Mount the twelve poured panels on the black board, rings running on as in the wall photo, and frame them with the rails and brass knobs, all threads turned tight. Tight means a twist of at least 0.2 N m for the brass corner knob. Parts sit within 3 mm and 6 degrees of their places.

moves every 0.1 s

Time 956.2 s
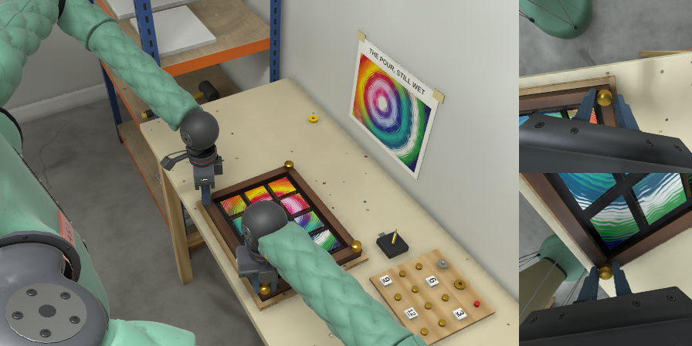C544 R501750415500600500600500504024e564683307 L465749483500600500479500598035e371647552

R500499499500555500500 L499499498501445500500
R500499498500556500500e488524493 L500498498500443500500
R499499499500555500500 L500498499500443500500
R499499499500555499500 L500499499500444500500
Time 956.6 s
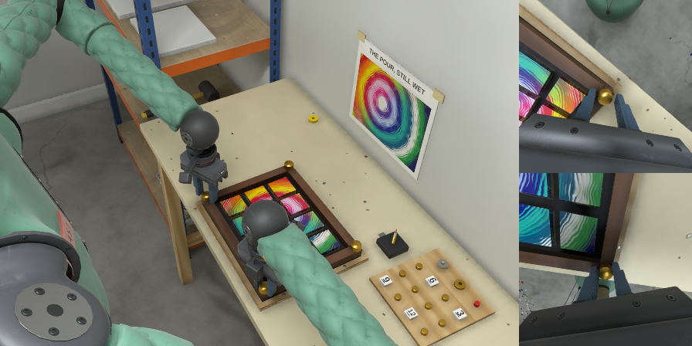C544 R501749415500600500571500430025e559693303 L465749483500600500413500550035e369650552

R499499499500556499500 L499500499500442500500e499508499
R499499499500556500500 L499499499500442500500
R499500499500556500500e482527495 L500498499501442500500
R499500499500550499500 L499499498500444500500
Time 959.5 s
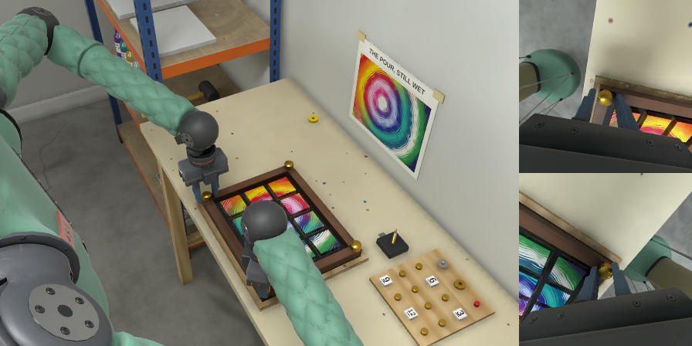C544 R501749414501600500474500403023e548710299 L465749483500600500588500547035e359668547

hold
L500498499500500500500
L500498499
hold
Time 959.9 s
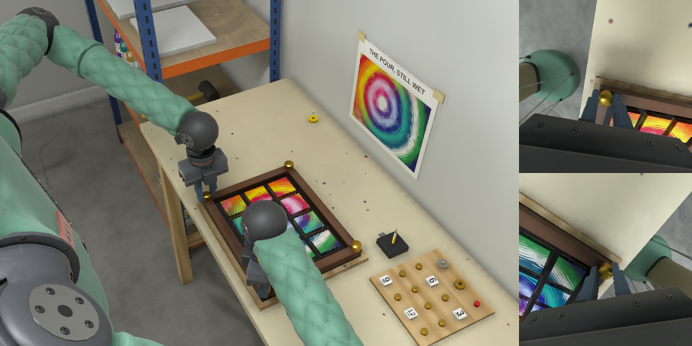C544 R501749414501600500474500403023e548710299 L465749483500600500588500547023e359668547

hold
L500498499500502500500
R499500500500503500500 L500498499500521500500
R499500500500507500500 L500498499500543500500e507493503
R499500500501507500500 L500498499500554500500
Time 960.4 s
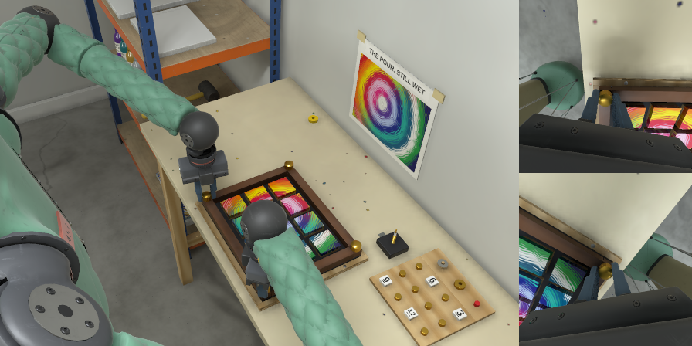C544 R501749414501600499469499405023e547710299 L465749483500600500598500518023e360667547

R499500500501505501500 L500498499500556500500
R499500500500503501500 L500498499500557500500e508492503
R499500500500502500500 L499498499500556500500
L499498499500558500500
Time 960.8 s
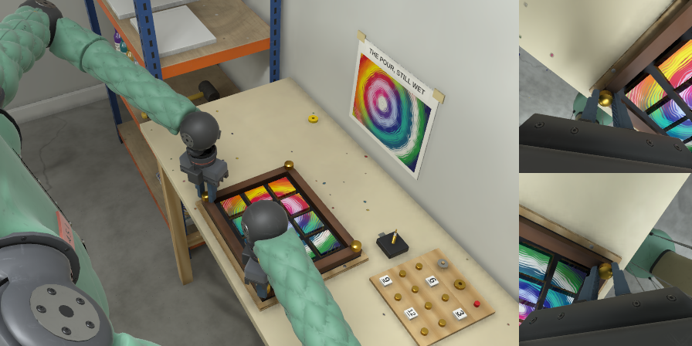C544 R501749414500600499464499407023e547711299 L465749483500600500579500439023e362663549

L499498499500557500500e507492503
L499498499500556500500
L499498499500556500500
L499498499500556500500e506492503
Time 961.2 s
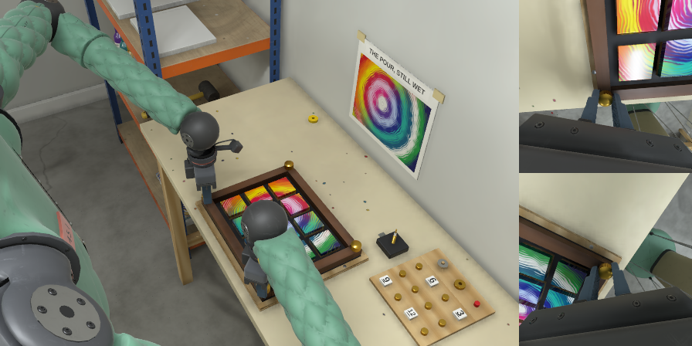C544 R501749414500600499464499407023e547712299 L465749483500600500507500400023e364660550

L499498500500558500500
L499498500500556500500
L499498500500556500500e508492502
L499498500501557500500
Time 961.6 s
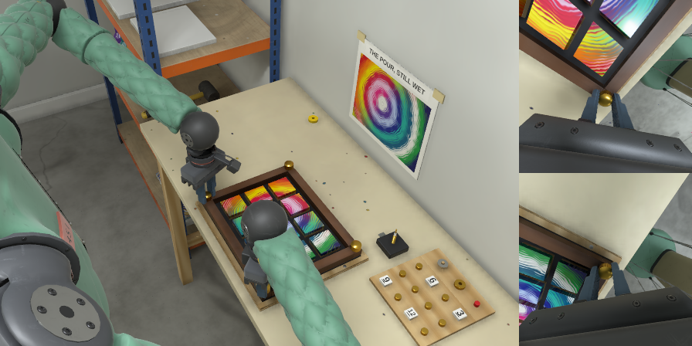C544 R501749414500600499463499407023e547712299 L465749482500600499430499429023e366656551

L499498500501557500500
L499498500501556500500e509492502
L499498500501556500500
L499498501501557500500
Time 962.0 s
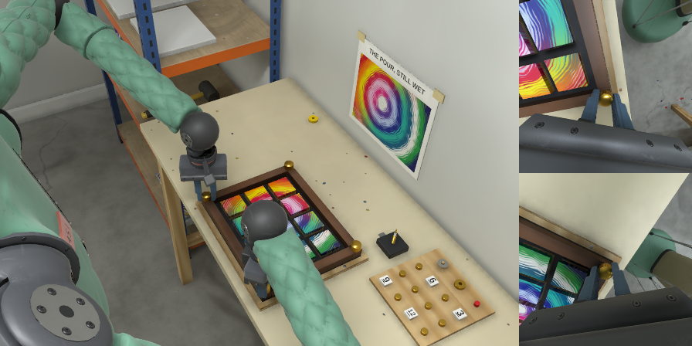C544 R501749414500600499463499407023e547712299 L465749482500600500400500506023e368653551

L499498501500556500500e509492501
L500498500500557500500
L499498499500558500500e512490501
L499498499501556500500
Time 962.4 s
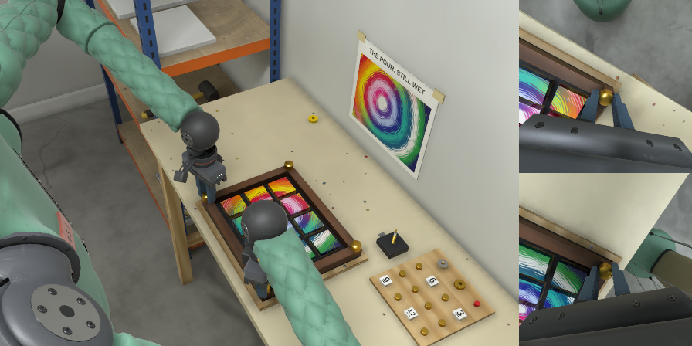C544 R501749414500600499463499407023e547712299 L465749483500600500438500578024e370649552

L499498499501557500500
L498499499500556500500e509491501
L498499499500541500500
L499499500501521500500
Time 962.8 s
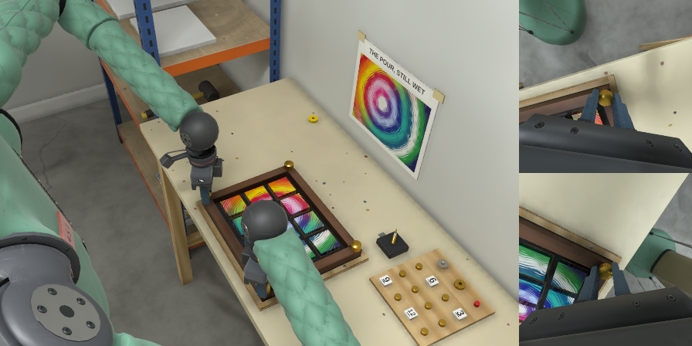C544 R501749414500600499463499407023e547712299 L465749483500600500508500600024e372645553

L500499500500508500500
hold
hold
R499500500501499500512 L500498500501500500512
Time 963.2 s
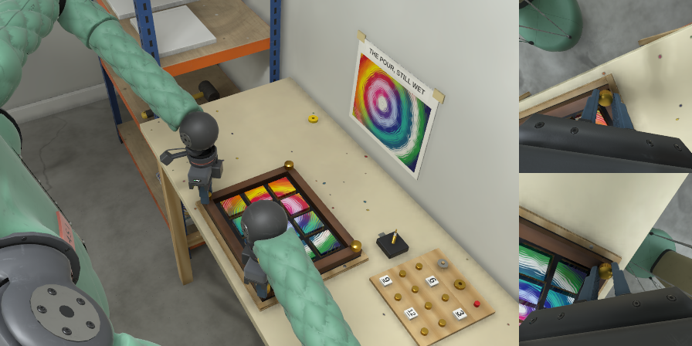C544 R501749414500600499463499407023e547712299 L465749483500600500515500599023e372645553

hold
hold
hold
R500498498 L499499498500499500500
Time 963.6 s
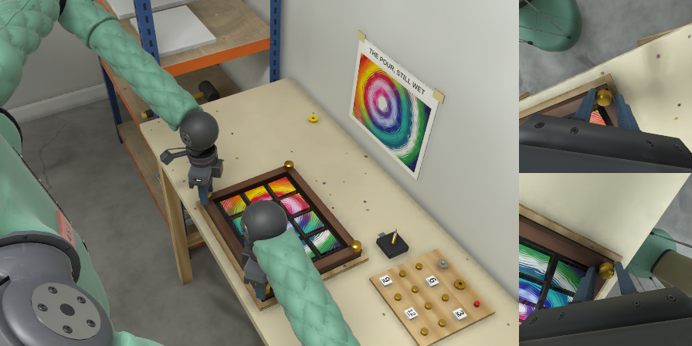C544 R501750415500600500464500407035e547712299 L465749483500600500515500599035e372645553

R500489498500500500500 L499499498500485500500
R500476499 L500499498500464500500
R503465497e513483507 L500498498500451500500
R509462494e523467503 L499499499500448500500
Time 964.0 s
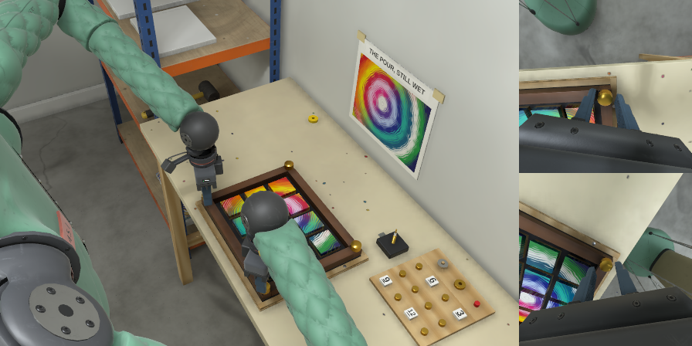C544 R502741414500600500464500407035e549708300 L465749483500600500471500596035e371647552

R520471488e523463490 L500499499500449500500
R531484482e514471475 L500499499500448500500e501508499
R537495478e506480467 L500498498500448500500
R539498478 L499498498500448500500
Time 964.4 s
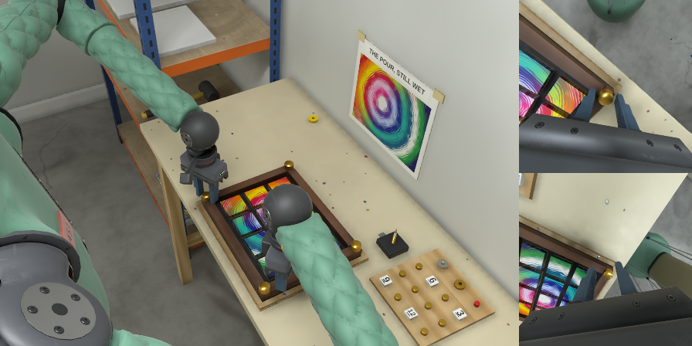C544 R514733408500600500464500407035e556695291 L465749483500600500413500549035e369650552

R531499482 L499499499500448500500
R520499489 L499499499500448500500e500509498
R510499494 L499499500500447500500
L500499500500449500500
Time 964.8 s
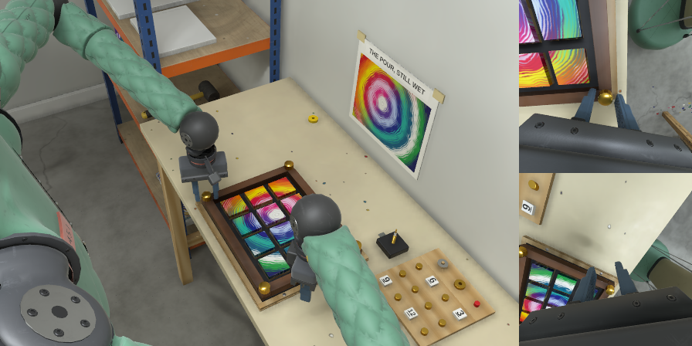C544 R524733403500600500464500407035e556691283 L465749483500600500404500473035e366654551

L499499499500465501500
L500498498500485500500
Le505498501
hold
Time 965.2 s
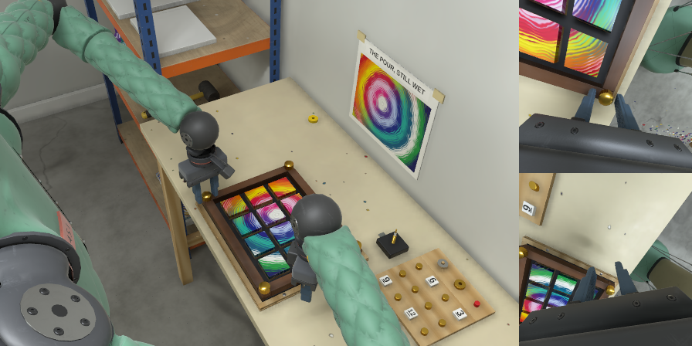C544 R524733403500600500464500407035e556691282 L465749483500600499418500443035e366655551

hold
L499499499500501500465
hold
hold
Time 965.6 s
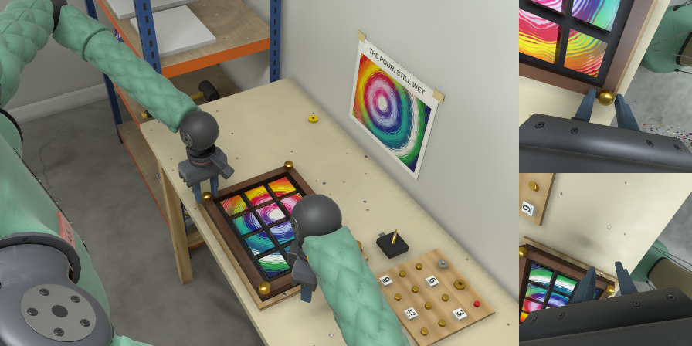C544 R524733403500600500464500407035e556691282 L465749483500600499417500444033e366655551

hold
hold
L500499499501516500500
L500499499501538500500
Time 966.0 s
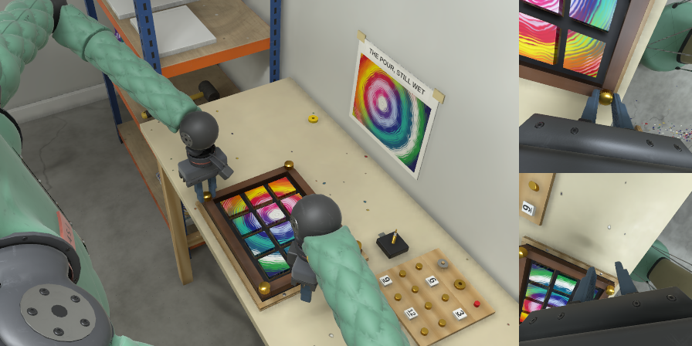C544 R524733403500600500464500407035e556691282 L465749483500600500413500452023e366655551

L500499499500552500500
L500499499500556500500e509492502
L499499499500556500500
L499498499500556500500
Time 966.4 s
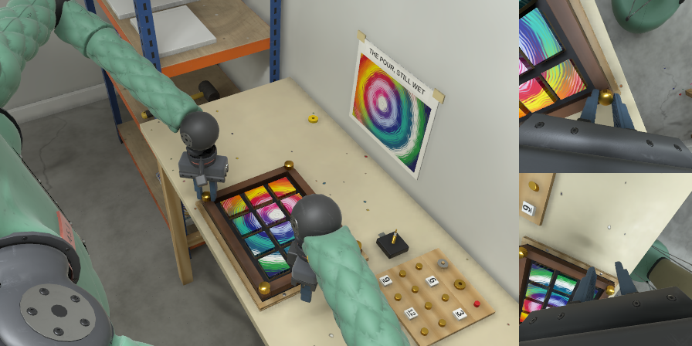C544 R524733403500600500464500407035e556691282 L465749483500600500404500528024e368652552

L499498498500556500500e510491502
L499498498501555500500
L499498499501556500500
L499498499500556500500e508491502
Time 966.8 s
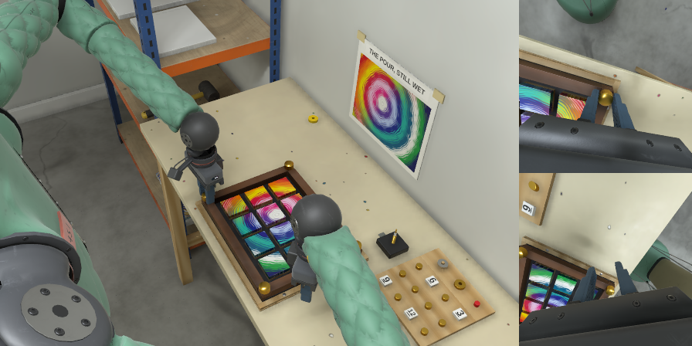C544 R524733403500600500464500407035e556691282 L465749483500600500455500589024e370648552

L499498500500550500500
R500499499 L499498500500531500500
L499499500500512500500
L499499500501504500500
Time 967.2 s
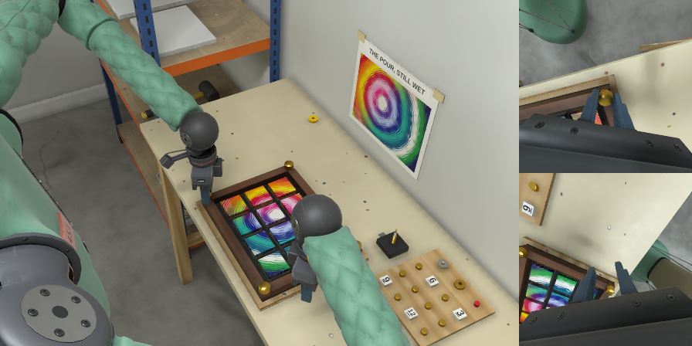C544 R524733403500600500464500407035e556691282 L465749483500600500501500600025e371646552

L499499500501502500500
hold
hold
L499499500500504501500
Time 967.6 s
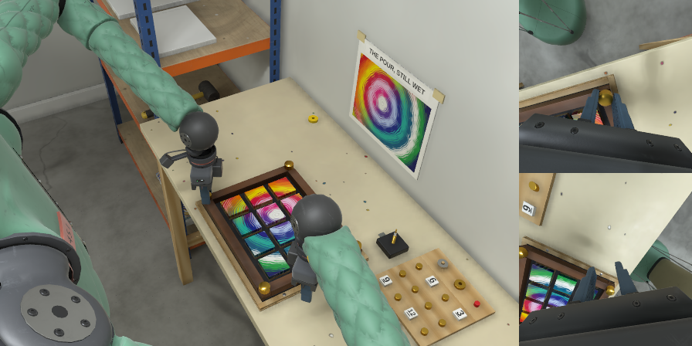C544 R524733403500600500464500407035e556691282 L465749483501600500503500600024e371646552

L499499500500508501500
L500499500501508500500
L500499500501505500500
L500499500501503500500
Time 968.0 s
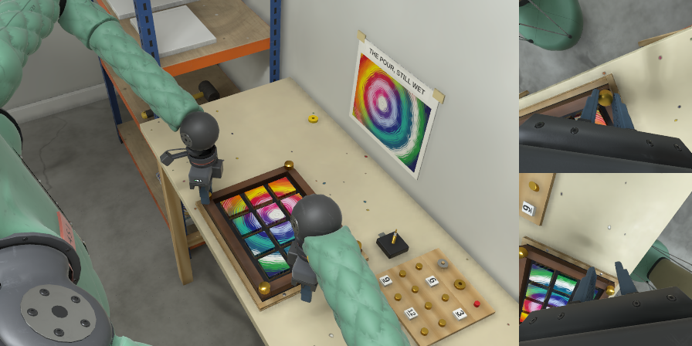C544 R524733403500600500464500407035e556691282 L465749483500600500513500599024e372645553

L499499500500502500500
hold
hold
L499499500501500500511
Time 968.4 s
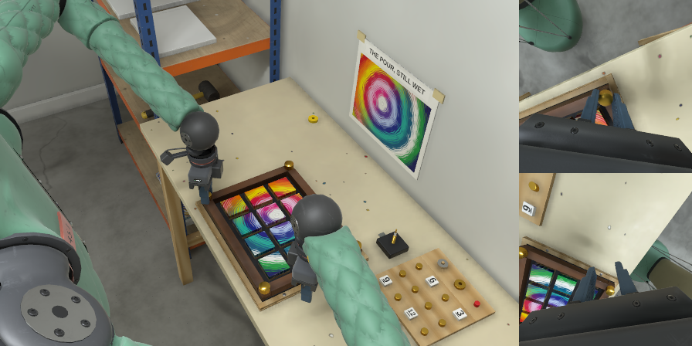C544 R524733403500600500464500407035e556691282 L465749483500600500515500599024e372645553

hold
hold
L500498499
L500496498
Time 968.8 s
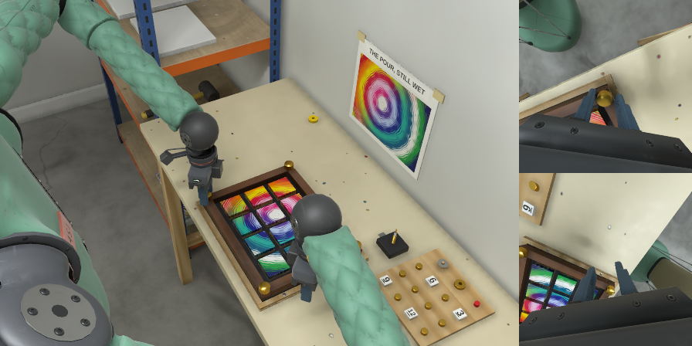C544 R524733403500600500464500407035e556691282 L465749483500600500515500599035e372645553

L500487498
L499477499e497489502
L495466503e489485501
L490458508e478480501
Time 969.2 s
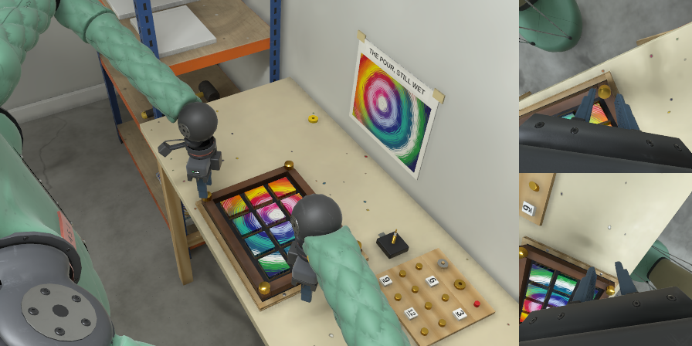C544 R524733403500600500464500407035e556691282 L464741484500600500515500599035e369641553

L480458516
L472462524
L464474531
L459485536
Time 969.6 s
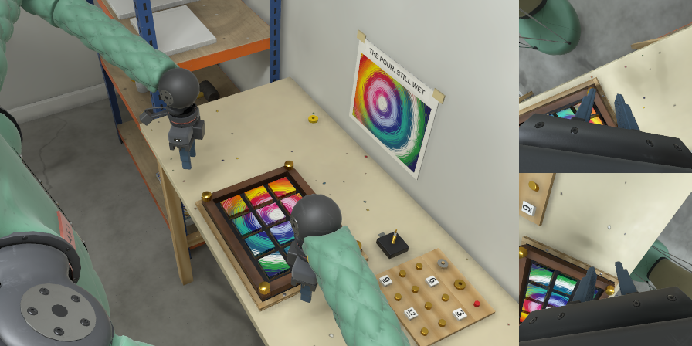C544 R524733403500600500464500407035e556691282 L453725494500600500515500599035e346634550

L461494534
L468498528
L479499519
L487499511
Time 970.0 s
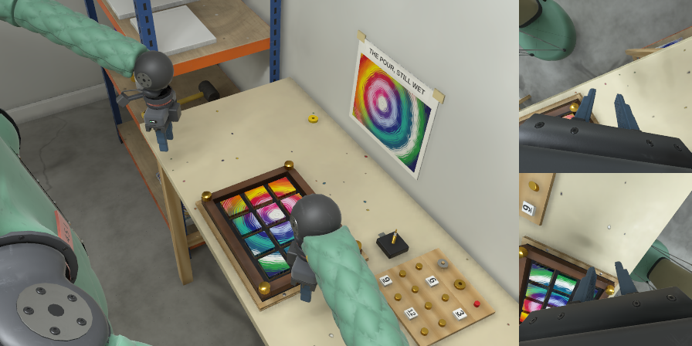C544 R523733403501600500464500407035e556691282 L439724506500600500515500599035e324634543

L494499505
hold
hold
hold
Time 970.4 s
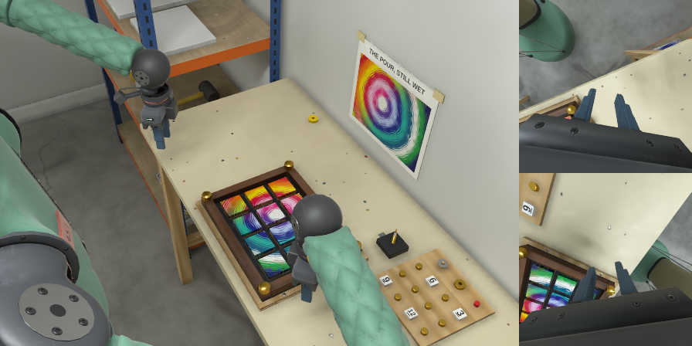C544 R524733403500600500464500407035e556691282 L437724508500600500515500599035e321634542

hold
hold
hold
hold
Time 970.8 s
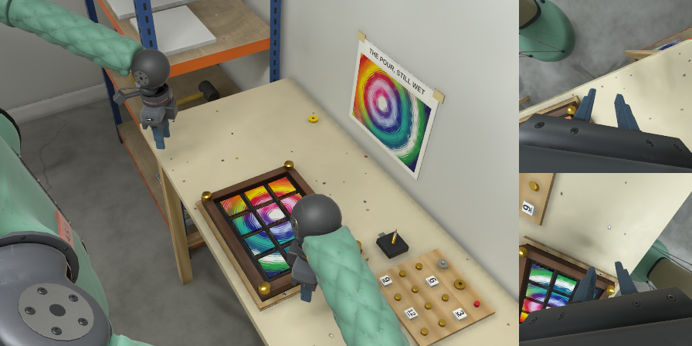C544 R524733403500600500464500407035e556691282 L437724508500600500515500599035e321634542

hold
hold
hold
hold
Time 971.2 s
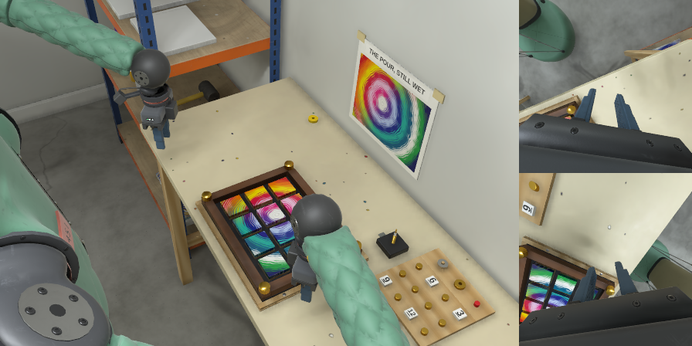C544 R524733403500600500464500407035e556691282 L437724508500600500515500599035e321634542

done
